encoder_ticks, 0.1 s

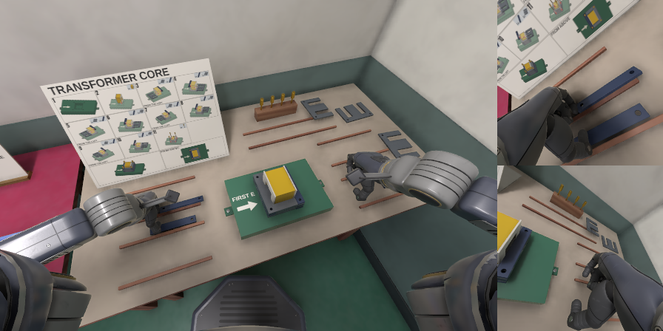R joints 89 85 -101 133 50 -60 54, 381 -270 114, 0 0 -100, 100 0 0, 28, tips 16 17 107, 16 76 108, 6 44 74, -10 40 66, -21 40 59. L joints 87 69 -122 129 29 -74 77, 323 260 2, -20 -7 -98, -92 -33 21, 18, tips 17 -24 106, 17 -70 108, 6 -44 74, -10 -40 67, -21 -39 59. Torso joints 522. Base. Head 0 55. Camera 104 0 592, 57 0 -82, 0 -100 0
3058,3020,900,3556,2615,1361,2663,28,16,17,107,16,76,108,6,44,74,-10,40,66,-21,40,59,3034,2831,662,3515,2376,1205,2918,18,17,-24,106,17,-70,108,6,-44,74,-10,-40,67,-21,-39,59,522,0,0,2048,2047,2675

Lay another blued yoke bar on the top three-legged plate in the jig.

3058,3020,901,3557,2616,1362,2662,27,16,18,107,16,76,108,6,44,74,-10,40,65,-21,40,59,2961,2794,682,3508,2363,1148,2959,18,17,-24,107,17,-70,108,6,-44,74,-10,-40,67,-21,-39,59,522,0,0,2048,2047,2675
